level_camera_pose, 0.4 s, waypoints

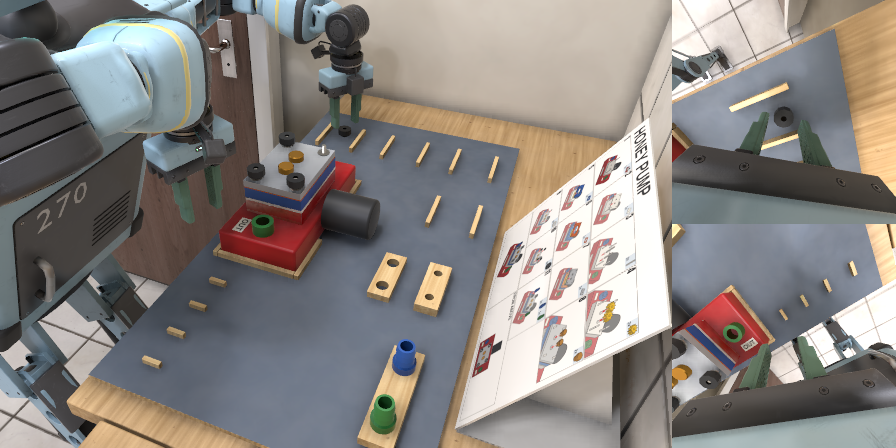R -188 471 633, 0 100 0, -68 0 -74, 38. L 28 578 1107, 0 100 -1, 84 0 54, 42. Base. Camera 626, 1 62 78, 100 -1 0
R453618408500600500432500426038 L507644527500600499584500554042 B500500500

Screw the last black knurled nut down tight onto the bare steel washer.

L507650526500600500584500555042
